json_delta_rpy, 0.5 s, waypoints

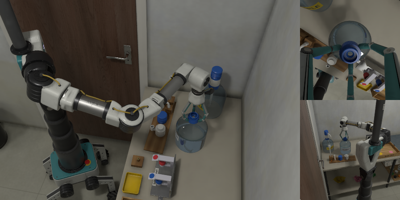R 691 -306 226, 0 -1 -100, -42 -91 1, 53, tips 0 -33 198, 30 15 199, -27 18 199. Base. Camera 191 -1153 1531, 19 61 -77, 95 -31 -1

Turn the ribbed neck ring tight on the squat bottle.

{"arm": {"position": {"x": 0.3, "y": -0.6, "z": 0.4}, "rotation": {"roll": 0.0, "pitch": 0.1, "yaw": -8.9}, "grip": 0.22, "thumb": {"thumb_x": 0.0, "thumb_y": 22.8, "thumb_z": -5.7}, "index": {"index_x": -33.8, "index_y": -12.1, "index_z": -10.9}, "middle": {"middle_x": 25.2, "middle_y": -22.7, "middle_z": -10.0}}, "base": {"forward": 0.1, "left": -0.1, "turn_left": 0.0}}
